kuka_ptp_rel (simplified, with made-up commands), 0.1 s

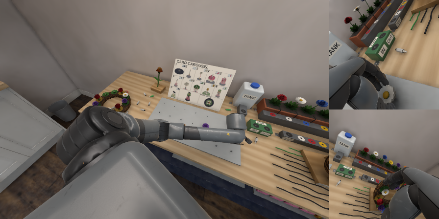R joints 30 79 2 127 74 -93 43, 520 -312 419, 0 0 -100, 100 0 0, 96, tips 17 -13 122, 29 106 123, 6 107 125, -18 107 121. L joints 34 13 -47 80 10 -64 42, 623 -22 39, 0 0 -100, -96 27 0, 35, tips 17 -22 123, 26 -74 124, 6 -73 124, -13 -40 61. Torso joints 718. Base. Head 45 50. Camera 105 54 649, 46 46 -76, 71 -71 0

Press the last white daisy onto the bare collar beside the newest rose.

L: PTP_REL {A1 0.03, A2 0.02, A3 0.05, A4 0.12, A5 0.04, A6 -0.13, A7 -0.03}
L: GRIP(20.3)
